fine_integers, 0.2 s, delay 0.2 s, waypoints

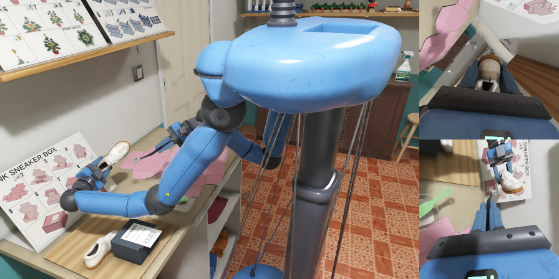R 468 78 254, 63 57 -53, 56 14 82, 9. L 646 222 197, 42 -91 1, 50 25 83, 45. Base. Camera -282 793 807, 51 -73 -46, -83 -56 -3
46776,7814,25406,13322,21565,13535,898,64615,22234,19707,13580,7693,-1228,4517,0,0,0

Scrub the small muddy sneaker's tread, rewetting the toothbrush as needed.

50383,9010,18203,7446,21796,9942,0,64660,22237,19790,13572,7762,-1234,3529,-32,43,1
